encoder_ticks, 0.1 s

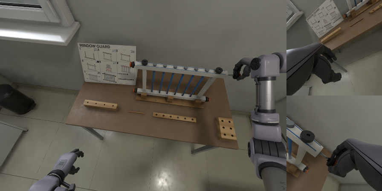R joints 37 38 85 29 -86 5, 594 -548 334, -1 -4 -100, 98 -20 0, 25, tips 15 25 124, 22 67 125, 5 64 125, -12 43 56, -28 40 51. L joints -38 26 135 12 -56 15, 292 318 120, 0 -2 -100, -100 10 -1, 44, tips 15 -17 124, 23 -76 125, 5 -76 125, -11 -40 66, -27 -38 59. Torso joints 477. Base. Head -6 60. Camera 226 -7 854, 50 -6 -87, -11 -99 0
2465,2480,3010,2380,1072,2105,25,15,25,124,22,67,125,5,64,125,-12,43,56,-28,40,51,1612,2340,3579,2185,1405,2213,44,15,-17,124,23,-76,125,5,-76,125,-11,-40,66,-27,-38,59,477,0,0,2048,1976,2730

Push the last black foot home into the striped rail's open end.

2467,2457,3024,2356,1059,2113,11,19,53,115,21,51,120,5,55,121,-12,43,56,-28,40,51,1612,2339,3579,2185,1405,2213,44,15,-17,124,23,-77,125,5,-76,125,-11,-40,66,-27,-38,59,477,0,0,2048,1976,2730
